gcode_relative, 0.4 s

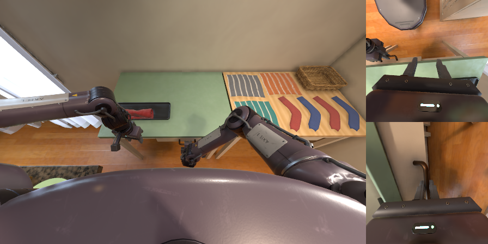R 408 -30 691, 69 0 -72, -72 -2 -69, 12. L 343 239 932, 0 0 -100, 17 99 0, 50. Base. Head 0 60. Camera 119 2 1506, 50 0 -87, 0 -100 0

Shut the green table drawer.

T1 G91 G1 X1.7 Y0.0 Z0.0 A0.0 B-0.1 C0.4 S7.9
